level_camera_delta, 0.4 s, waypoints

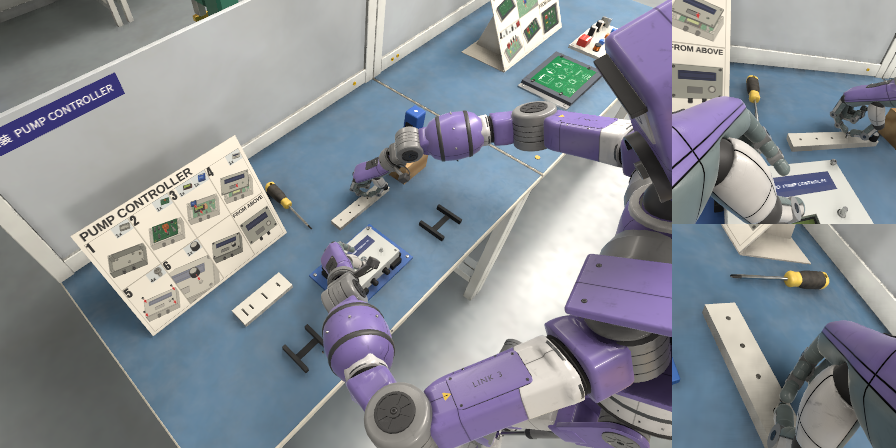R 73 985 832, 4 100 -1, -98 4 17, 0, tips 17 35 107, 19 54 108, 7 44 67, -10 41 60. L 35 899 577, 50 70 51, 71 0 -71, 13, tips 15 -27 124, 15 -67 125, 6 -43 75, -10 -40 66. Base. Camera 1006, -1 80 60, 100 2 0

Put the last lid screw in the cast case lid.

R500458499t500502499i500498499m500500500r500500500 L500500500500500500501t500501501i500500500m500500500r500500500 B500500500
